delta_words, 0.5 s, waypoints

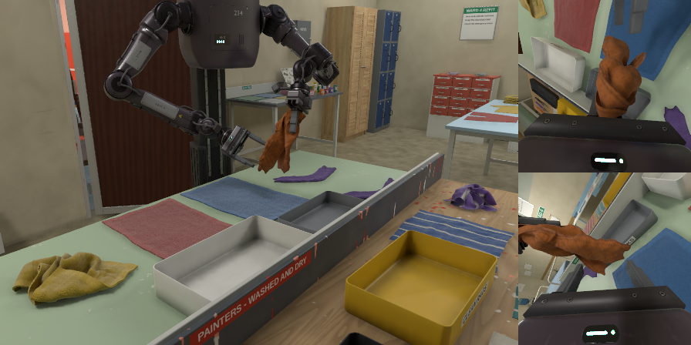R -6 375 1344, 84 35 -42, -53 73 -44, 80. L 115 280 1297, -16 88 -44, 40 47 79, 8. Base. Camera 562, 0 31 95, 100 0 0

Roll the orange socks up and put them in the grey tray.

R down 1 tipnear 17 ccw 8 tipleft 11 L up 17 tipnear 2 close 3
